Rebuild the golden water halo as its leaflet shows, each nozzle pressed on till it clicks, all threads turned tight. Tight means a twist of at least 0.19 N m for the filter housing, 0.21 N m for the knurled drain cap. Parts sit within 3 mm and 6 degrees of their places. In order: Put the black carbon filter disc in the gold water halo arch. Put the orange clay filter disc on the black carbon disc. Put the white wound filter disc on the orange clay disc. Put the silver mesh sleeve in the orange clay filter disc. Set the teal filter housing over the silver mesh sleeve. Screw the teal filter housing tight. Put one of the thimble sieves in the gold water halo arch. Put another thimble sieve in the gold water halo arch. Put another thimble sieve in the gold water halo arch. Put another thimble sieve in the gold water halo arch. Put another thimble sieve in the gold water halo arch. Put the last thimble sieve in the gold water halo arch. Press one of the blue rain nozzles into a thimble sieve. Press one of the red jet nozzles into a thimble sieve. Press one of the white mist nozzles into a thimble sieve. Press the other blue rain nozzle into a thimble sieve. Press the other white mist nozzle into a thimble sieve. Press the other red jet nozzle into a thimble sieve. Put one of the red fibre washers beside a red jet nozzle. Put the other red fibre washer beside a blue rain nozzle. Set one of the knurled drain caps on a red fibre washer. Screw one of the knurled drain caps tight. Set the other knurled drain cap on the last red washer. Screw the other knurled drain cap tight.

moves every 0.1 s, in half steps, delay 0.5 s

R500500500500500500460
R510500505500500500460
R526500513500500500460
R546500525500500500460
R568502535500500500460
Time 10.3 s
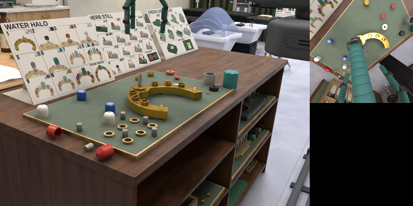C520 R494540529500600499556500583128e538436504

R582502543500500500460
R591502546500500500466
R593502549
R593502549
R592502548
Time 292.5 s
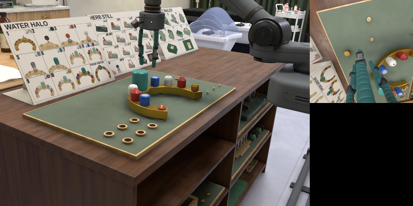C520 R501578582499600501600501497052e548493545

R487540512500490503500
R491528503501496501500
R497516503
hold
hold
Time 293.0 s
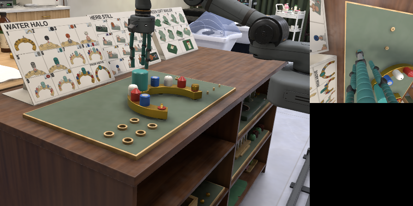C520 R492583591499600501596501529052e542507557

hold
hold
R499516499497500500500
R500530500
R500532503
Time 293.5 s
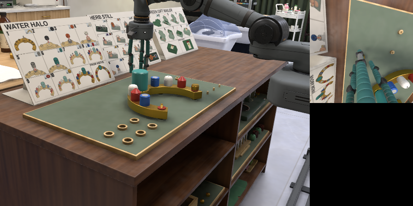C520 R490590593498600501594501534052e540512559

R499522501500500500500
R499512499
hold
hold
R501500501500500500470
hold
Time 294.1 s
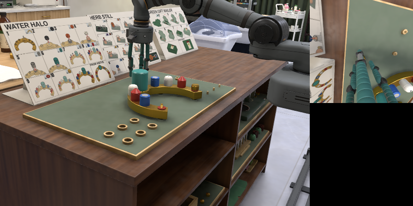C520 R490594593498600500594502534052e540515560

hold
hold
hold
hold
hold
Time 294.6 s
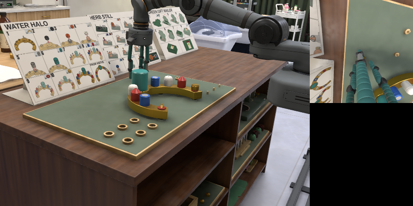C520 R490596592498600500594502534051e540516560

hold
R500500500500500500495
hold
hold
hold
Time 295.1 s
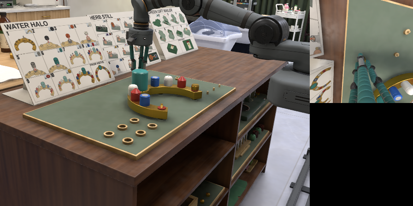C520 R490596593498600500594502534026e540516560

hold
R500480500
R500458500
R501430499
R502410496
R503400483499496499500
R509408469499492499500
R511440456499488499500e508436462
R513474449499486499500e513424444
R513490447499486499500
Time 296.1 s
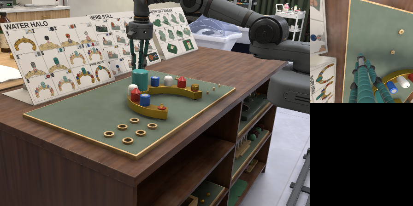C520 R490588593498600500594502534026e541513560

R513490449501486499500
R517492434501482499500
R522494407500474500500
R524496392500470497500
R526498390500470497500
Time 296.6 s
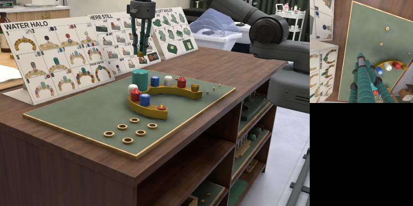C520 R491569584498600499591502542026e543501554

R527502395500470497500
R527500392499470499500
R526498390497470497500
R526498393499470496500
R526500393500470497500
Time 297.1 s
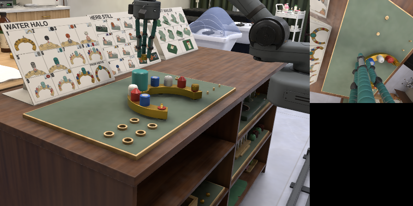C520 R496567563498600500580502559026e549484535

R524500392499470499500
R524498392499470499500
R524498392499470499500
R524500392499470499500
R524504392499470499500
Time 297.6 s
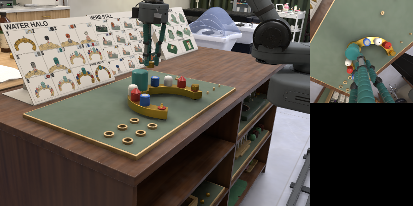C520 R503567534499600499560501580026e557474516

R519526416500476500500
R513556447500484500500
R506564475499492499500
R500552492
R500532500
